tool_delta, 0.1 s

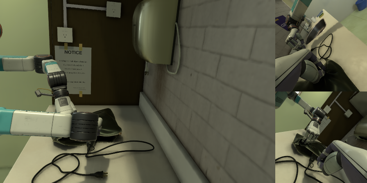R -159 387 676, -6 91 42, -10 -42 90, 0, tips 14 44 120, 21 54 121, 4 50 123, -12 52 120, -28 54 107. L -278 427 797, 10 99 6, -49 0 87, 0, tips 13 -44 121, 22 -52 120, 4 -52 125, -13 -48 120, -28 -50 106. Camera 497, 2 28 96, 100 -8 0

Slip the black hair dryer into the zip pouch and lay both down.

R485513530497502494500t500500500i501499500m500500499r500501500l500500500 L496503514498497499500t509465476i497522488m502517490r500500499
